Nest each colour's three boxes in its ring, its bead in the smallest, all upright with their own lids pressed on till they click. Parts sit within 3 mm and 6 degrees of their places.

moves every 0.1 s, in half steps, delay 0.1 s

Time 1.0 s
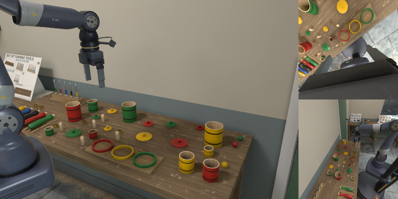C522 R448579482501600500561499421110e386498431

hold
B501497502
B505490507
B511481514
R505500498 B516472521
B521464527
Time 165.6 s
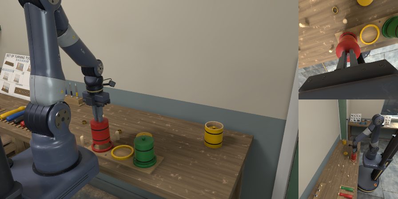C522 R445625490500600500586500450011e426499444

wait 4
R502510501
R503520499
R503526499
R503526499
R501520498
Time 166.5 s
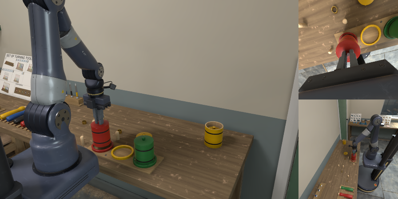C522 R445629490500600500586500450011e428500448

R501512498
R500506500
hold
hold
R501498498
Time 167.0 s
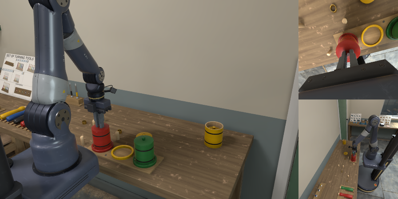C522 R445632491500600500586500450011e430501452

R501500498500500500510
R501500498500500500508
hold
hold
hold
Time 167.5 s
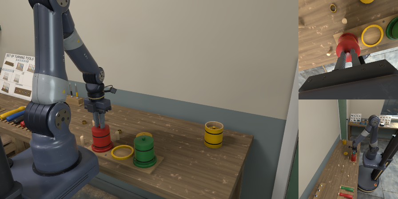C522 R445632490500600500586500450019e430501452

hold
R500482500
R502464501
R509450504
R522448508500500500505
R545468517
R564498524
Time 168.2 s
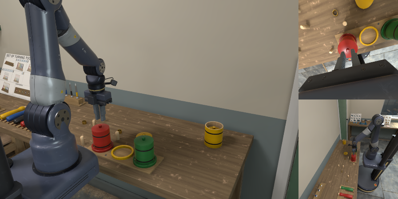C522 R448622491500600500586500450023e426499443

R580520532
R588528538
R593532537
R595532538
R591530537
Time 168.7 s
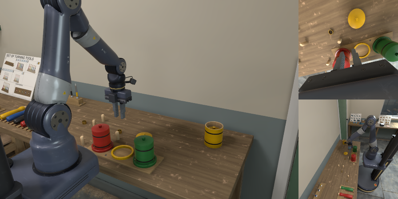C522 R472627501499600500586500450024e443505459

R583530534
R569536528
R554542520
R534542513
R517540506
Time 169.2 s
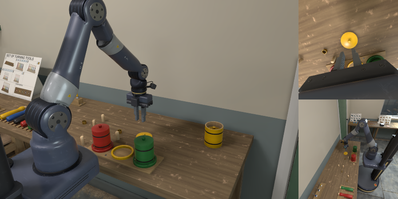C522 R490636509499600500586500450024e454514468

R504532501
R501520498
R499510497
hold
hold
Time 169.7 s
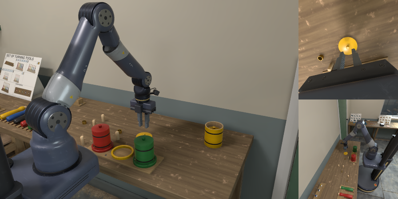C522 R492644510500600500586500450024e459518472

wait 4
R499498497
hold
hold
hold
R500508500
R498518499
R499530497
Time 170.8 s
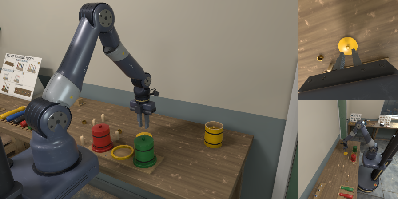C522 R492646510500600500586500450024e459519473

R499540497
R501540498
R500532500
R499522497
R499514497
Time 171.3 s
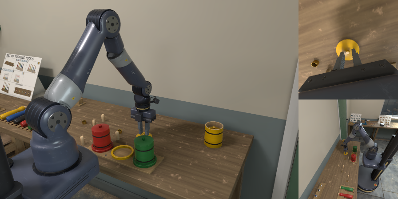C522 R492655510500600500586500450024e463524478

R499508497
hold
hold
R500498500500500500475
hold
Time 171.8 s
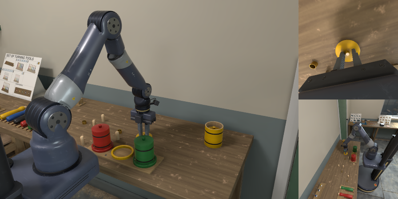C522 R492656510500600500586500450024e464525478

hold
hold
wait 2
R499480497
R501460498
R507436498
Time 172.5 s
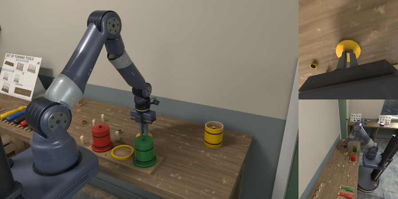C522 R492655510500600500586500450011e463524477

R519420496
R545428489
R571448482
R589462478
R598470477
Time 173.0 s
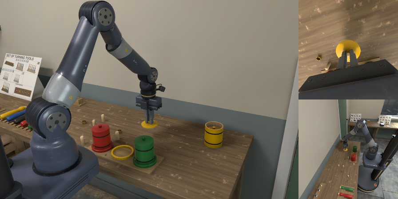C522 R501637508500600500586500450011e461517468

R603472477
R601472476
R603470477
R603472477
R603472477
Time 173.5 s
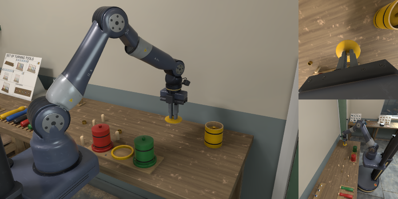C522 R532628501499600500586500450011e475524463

R600472478
R598472477
R594474478
R584478481
R573484483
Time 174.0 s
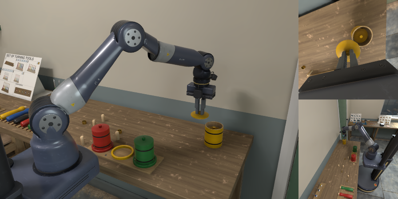C522 R557621496499600499586500449011e486534461

R554500486
R536516490
R519522496
R504518500
R498508499
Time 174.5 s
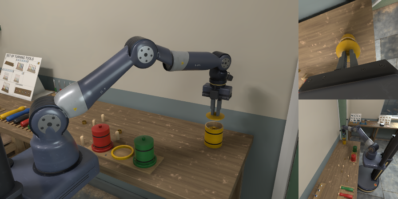C522 R571623493500600499586500449011e495547461

hold
hold
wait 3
R496498499
hold
hold
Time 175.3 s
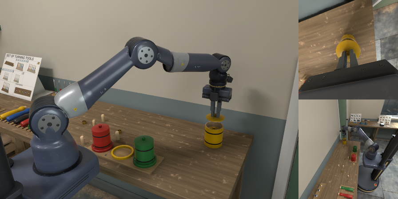C522 R570624493500600499586500449011e495547461

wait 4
R498506499
R496514499
R496524499502498501500
R496530499
R497526497501500498500
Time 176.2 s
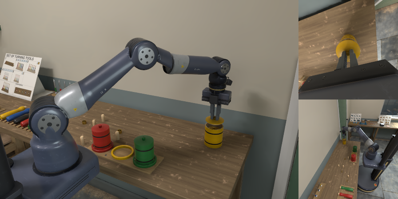C522 R570628493499600500587501450011e495548461

R499516497
R498510499
R498510499
R498510499
R498510499
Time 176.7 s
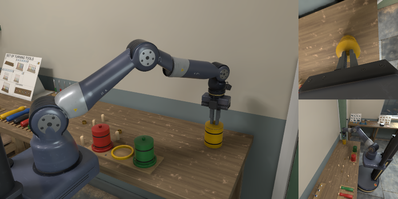C522 R570633493500600500587500450011e496549461

R498512499
R498516499
hold
hold
R498496499
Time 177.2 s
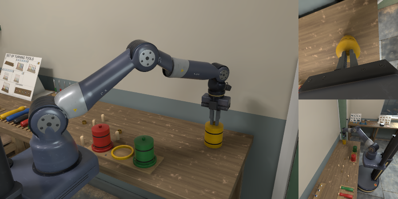C522 R570634493501600500587499450011e496549461

R498474499
R496436499
R491406496
R472400494
R450412492
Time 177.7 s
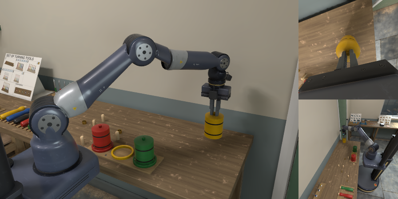C522 R567617492500600500587500450011e491540460

R423434488
R403456485
R394470481
R394476481
R392480481
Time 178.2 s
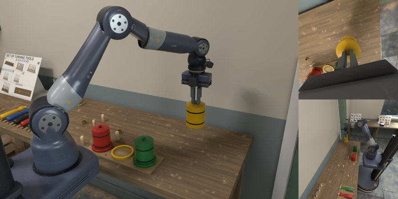C522 R542606488501600500587499450011e471517454

R394480481
R392480481
R393480483
R393480483
R394480481
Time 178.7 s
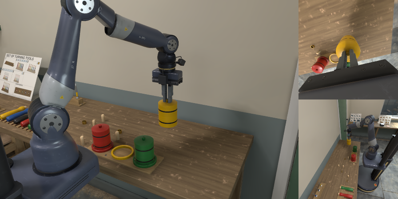C522 R513601483501600500587499450011e448503446

R396480482
R393478483
R393480483
R396484482
R404500483
